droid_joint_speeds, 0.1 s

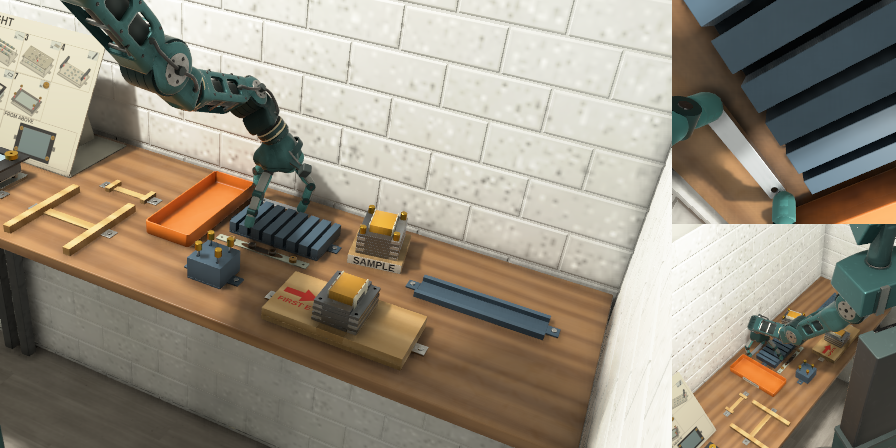R joints -22 33 37 -40 -51 -109, 550 124 21, -3 -2 -100, -87 49 2, 132, tips 0 -54 152, 96 55 136, -50 29 153. Torso joints 811. Base. Camera -199 -975 794, 55 66 -52, 80 -59 9

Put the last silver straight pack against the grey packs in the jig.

[0.00, 0.00, 0.00, 0.00, 0.00, 0.00, 0.21, 0.000, 0.000, 0.000, 0.000, 0.000, 0.000, 0.000, 0.000, 0.000, 0.000, 0.000, 0.000, 0.00]
